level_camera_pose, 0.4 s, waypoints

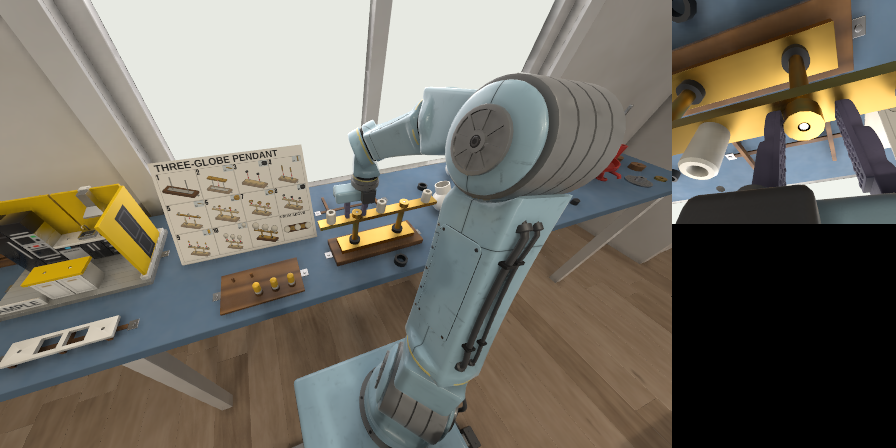R 72 411 484, 0 100 0, -97 0 -23, 36. Base. Camera 1429, 0 69 72, 100 0 0
R518603371500600500403500477036 B500500500

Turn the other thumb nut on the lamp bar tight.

R517603373500600500437500422036
